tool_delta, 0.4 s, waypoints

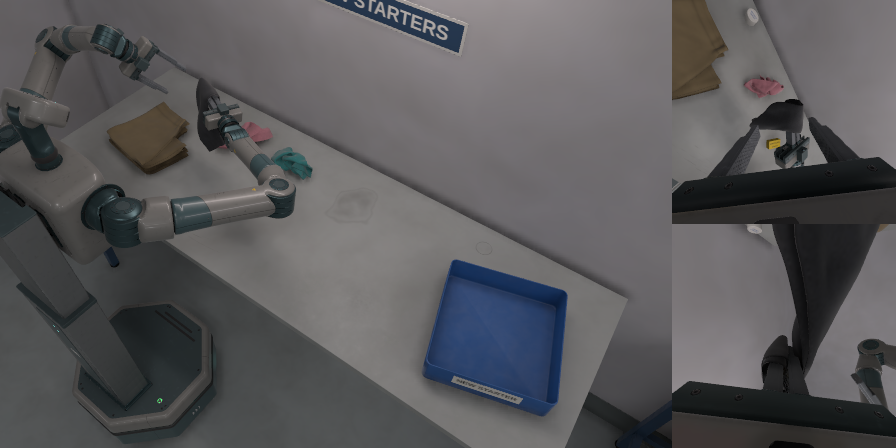R -440 1202 1569, -52 -14 84, -84 -13 -53, 4. L -528 1112 1514, 55 77 33, 66 -64 40, 90. Base. Camera 1565, 2 78 63, 100 -2 0

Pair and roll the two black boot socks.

R500500500500500505496 L500500500 B500500500
